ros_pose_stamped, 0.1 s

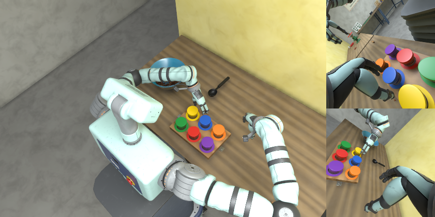R 417 -239 255, -1 0 -100, 57 82 0, 68, tips 13 -1 105, 18 80 105, 3 80 105. L 419 36 132, 0 0 -100, 15 99 0, 53, tips 13 -7 105, 18 -73 106, 3 -72 106. Base. Camera -123 -466 1292, 30 46 -83, 70 -70 -13
right_pose: {position: {x: 0.4174, y: -0.2393, z: 0.2549}, orientation: {x: -0.301, y: -0.954, z: 0.000, w: 0.003}}
right_gripper: {position: 0.0678}
right_thumb: {thumb_x: 0.0129, thumb_y: -0.0009, thumb_z: 0.1046}
right_index: {index_x: 0.0175, index_y: 0.0795, index_z: 0.1054}
right_middle: {middle_x: 0.0032, middle_y: 0.0795, middle_z: 0.1051}
left_pose: {position: {x: 0.4192, y: 0.0363, z: 0.1316}, orientation: {x: 0.074, y: 0.997, z: 0.002, w: 0.002}}
left_gripper: {position: 0.0530}
left_thumb: {thumb_x: 0.0126, thumb_y: -0.0070, thumb_z: 0.1052}
left_index: {index_x: 0.0180, index_y: -0.0728, index_z: 0.1063}
left_middle: {middle_x: 0.0033, middle_y: -0.0723, middle_z: 0.1059}
base: {forward: 0.0000, left: 0.0000, turn_left: 0.000}

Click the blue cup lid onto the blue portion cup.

right_pose: {position: {x: 0.4182, y: -0.2387, z: 0.2543}, orientation: {x: -0.301, y: -0.954, z: 0.000, w: 0.004}}
right_gripper: {position: 0.0675}
right_index: {index_x: 0.0175, index_y: 0.0799, index_z: 0.1053}
right_middle: {middle_x: 0.0032, middle_y: 0.0797, middle_z: 0.1051}
left_pose: {position: {x: 0.4270, y: 0.0795, z: 0.1492}, orientation: {x: 0.017, y: 1.000, z: 0.002, w: -0.003}}
left_gripper: {position: 0.0696}
left_thumb: {thumb_x: 0.0126, thumb_y: 0.0014, thumb_z: 0.1043}
left_index: {index_x: 0.0180, index_y: -0.0803, index_z: 0.1055}
left_middle: {middle_x: 0.0033, middle_y: -0.0807, middle_z: 0.1047}
base: {forward: 0.0001, left: -0.0001, turn_left: 0.000}
